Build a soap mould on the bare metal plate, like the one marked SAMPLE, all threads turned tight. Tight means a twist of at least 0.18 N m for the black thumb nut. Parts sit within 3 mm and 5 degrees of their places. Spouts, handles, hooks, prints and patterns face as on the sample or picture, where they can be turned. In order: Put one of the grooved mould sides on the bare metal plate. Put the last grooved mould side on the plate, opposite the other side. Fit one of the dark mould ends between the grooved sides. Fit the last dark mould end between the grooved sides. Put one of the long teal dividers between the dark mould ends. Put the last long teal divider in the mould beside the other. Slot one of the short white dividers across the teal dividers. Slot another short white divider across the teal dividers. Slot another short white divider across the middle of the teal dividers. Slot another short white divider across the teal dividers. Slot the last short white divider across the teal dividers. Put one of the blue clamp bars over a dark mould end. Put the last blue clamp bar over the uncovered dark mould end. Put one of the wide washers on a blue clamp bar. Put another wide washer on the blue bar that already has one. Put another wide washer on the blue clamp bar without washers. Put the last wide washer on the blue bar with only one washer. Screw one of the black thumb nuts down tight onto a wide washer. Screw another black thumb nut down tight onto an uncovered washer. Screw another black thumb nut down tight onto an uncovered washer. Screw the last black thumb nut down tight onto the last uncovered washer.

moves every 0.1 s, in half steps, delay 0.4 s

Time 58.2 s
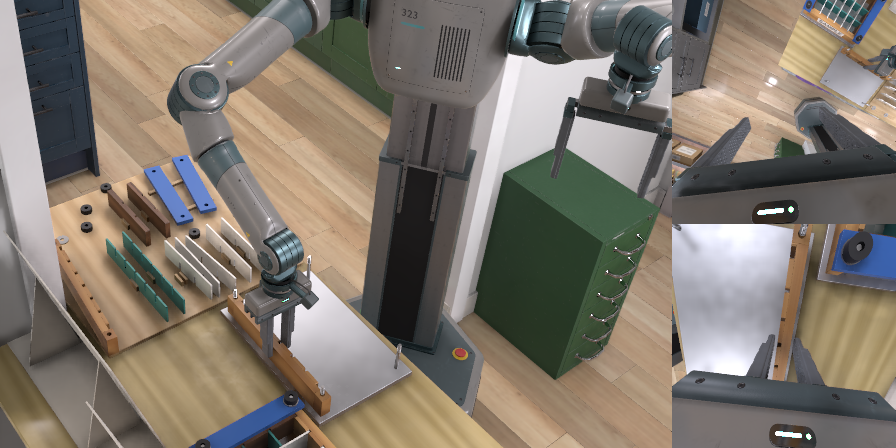C541 R494854564500600500420500440034e451741622 L621722542500600500404500529128e685668598

R325474541e419482585
R319484542499504502500e425490586
R319490542499504502500e435496582
R321496543499504502500e443500580
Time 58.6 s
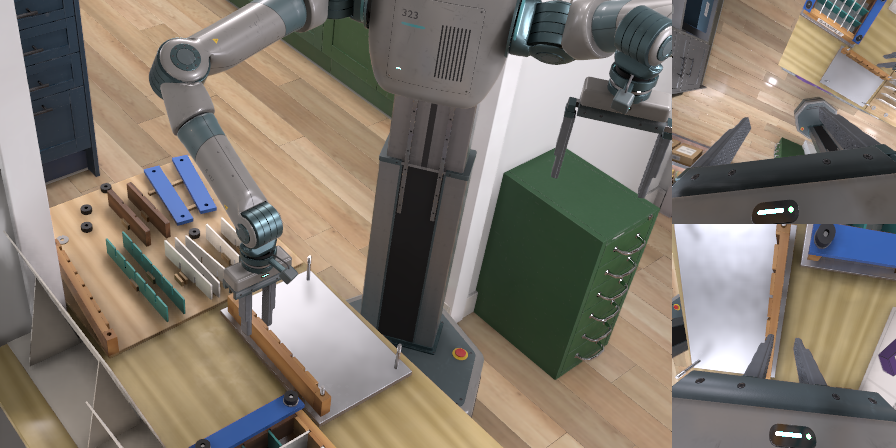C541 R480841567500600500420500440038e441732628 L621722542500600500404500529128e685668598

R321498543499504502500e451508573
R321504543499504502500e461512565
R327510542499504502500e470520552
R344512535498504503500e480518539
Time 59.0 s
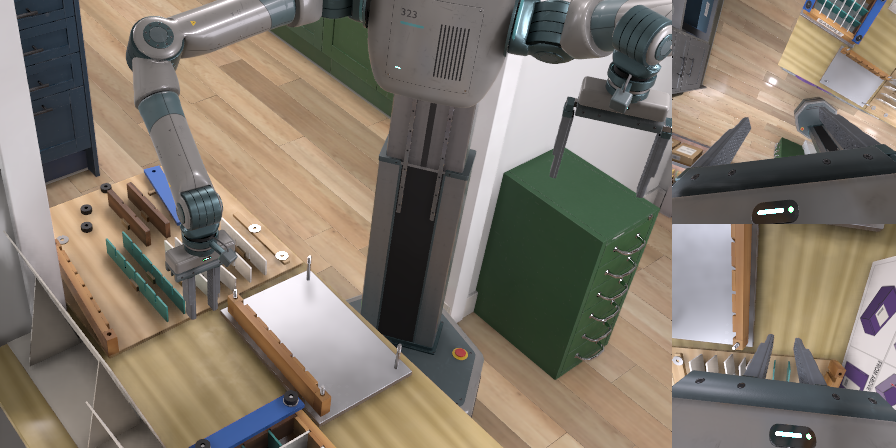C541 R452839574499600499419499442038e428729642 L621722542500600500404500529128e685668598

R368512530
R396512526
R414512522501502503500
R427516518
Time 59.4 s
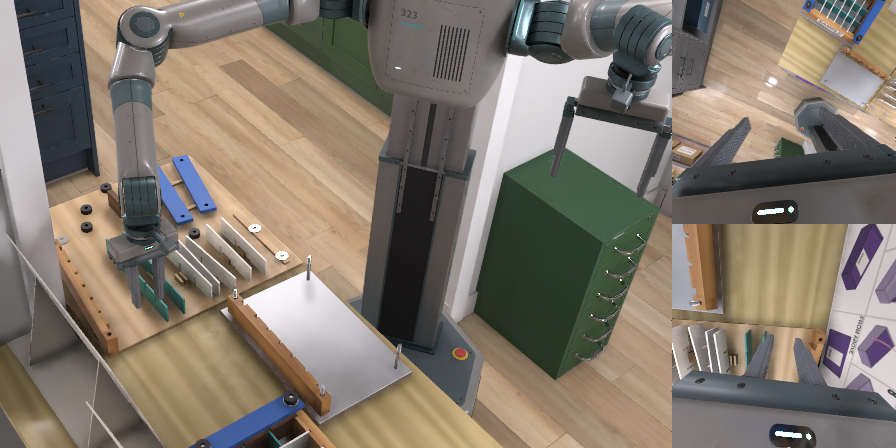C541 R424840580499600499417499444038e421730654 L621722542500600500404500529128e685668598

R435520518499502502500
R446528513499502502500
R459532511
R477526508
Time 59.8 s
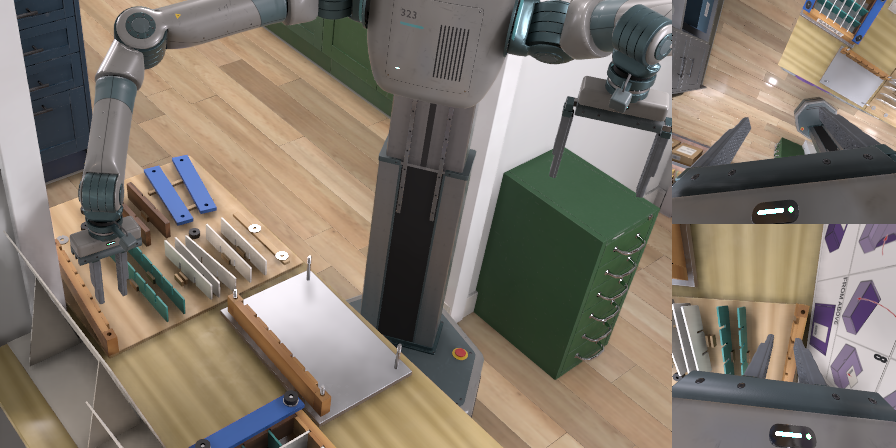C541 R406842584498600499417498445038e419733659 L621722542500600500404500529128e685668598

hold
hold
hold
R501498503
